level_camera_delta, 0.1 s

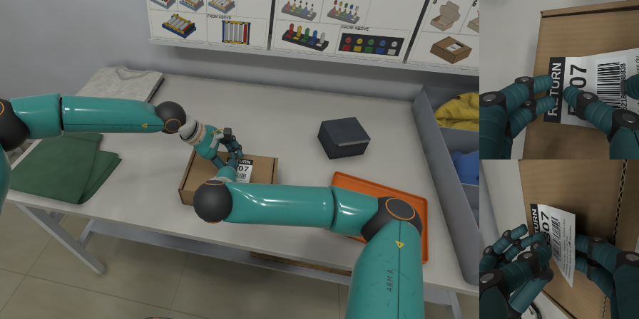R -20 570 427, 12 68 72, -10 73 -67, 17, tips 0 -16 145, 12 18 147, -12 18 147. L -16 584 504, 61 78 15, -12 27 -96, 8, tips 0 13 144, 12 -14 147, -12 -11 145. Base. Camera 1477, 0 76 65, 100 1 0

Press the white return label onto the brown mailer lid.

R500498500500500500502t500499500i500503499m500499500 L499513498498500501515t500510503i500499500m500489505 B500500500
